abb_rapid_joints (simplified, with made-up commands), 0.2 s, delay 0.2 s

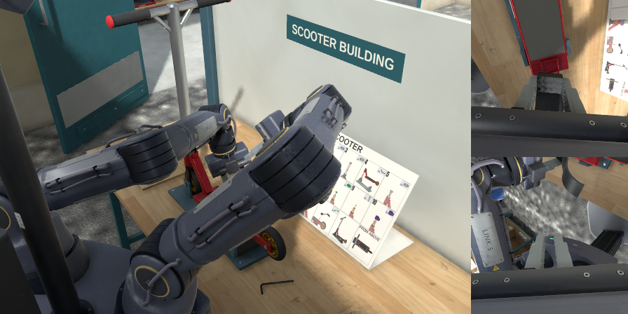R joints 88 22 87 104 3 76 -173, 366 -226 1160, -1 71 -70, -17 -69 -70, 14. L joints -70 88 -79 80 -101 -73 35, 499 -110 958, 9 -20 -98, 69 -70 21, 35. Torso joints 581. Base. Camera -408 -602 1723, 74 40 -54, 45 -89 -5
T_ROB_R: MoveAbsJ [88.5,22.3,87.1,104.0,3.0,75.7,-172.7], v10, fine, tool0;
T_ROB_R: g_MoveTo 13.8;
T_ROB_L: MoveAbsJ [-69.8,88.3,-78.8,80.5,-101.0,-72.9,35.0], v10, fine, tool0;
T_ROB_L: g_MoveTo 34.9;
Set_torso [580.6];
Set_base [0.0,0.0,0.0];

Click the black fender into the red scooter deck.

T_ROB_R: MoveAbsJ [88.1,22.3,86.9,103.9,3.0,75.8,-172.5], v10, fine, tool0;
T_ROB_L: MoveAbsJ [-67.4,97.3,-80.1,65.9,-105.2,-77.2,61.2], v300, fine, tool0;
T_ROB_L: g_MoveTo 0.0;
Set_base [0.0,0.2,0.0];
